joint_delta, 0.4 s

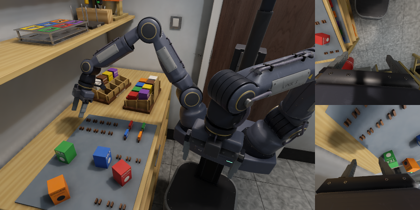R joints 58 17 -8 88 23 40 -64, 334 -659 136, 44 -15 -88, 32 95 0, 63. L joints -41 36 -4 74 -14 83 41, 445 -33 267, 0 0 -100, 0 100 0, 110. Torso joints 498. Base. Camera 777 -37 655, -75 -34 -57, -44 89 5

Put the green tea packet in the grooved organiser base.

R397571521411405566525500 B500500500
